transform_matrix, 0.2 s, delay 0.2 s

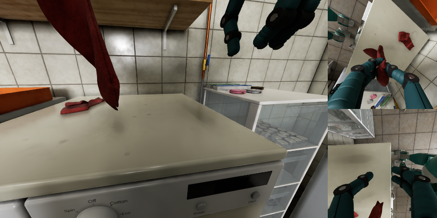R 346 -169 165, 0 -1 -100, -100 1 0, 40, tips 0 -29 146, 12 28 146, -12 28 146. L 383 86 305, 29 1 -96, 87 41 27, 0, tips 0 9 146, 12 -4 147, -12 -4 146. Base. Head -10 18. Camera 190 -16 119, 94 -16 -31, -17 -99 0
right matrix: -0.005 -1.000 0.005 0.346 -1.000 0.005 -0.005 -0.169 0.005 -0.005 -1.000 0.165; gripper: 0.040; thumb: 0.000 -0.029 0.146; index: 0.012 0.028 0.146; middle: -0.012 0.028 0.146
left matrix: -0.399 0.870 0.290 0.383 0.910 0.415 0.006 0.086 -0.115 0.266 -0.957 0.305; gripper: 0.000; thumb: 0.000 0.009 0.146; index: 0.012 -0.004 0.147; middle: -0.012 -0.004 0.146
base: 0.000 0.000 0.000
head: -0.173 0.313

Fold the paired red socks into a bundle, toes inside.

right matrix: -0.006 -1.000 0.005 0.346 -1.000 0.006 -0.005 -0.169 0.005 -0.005 -1.000 0.165
left matrix: -0.585 0.773 0.247 0.365 0.796 0.605 -0.006 0.042 -0.154 0.193 -0.969 0.280; thumb: 0.000 -0.019 0.129; index: 0.012 0.021 0.134; middle: -0.012 0.016 0.135
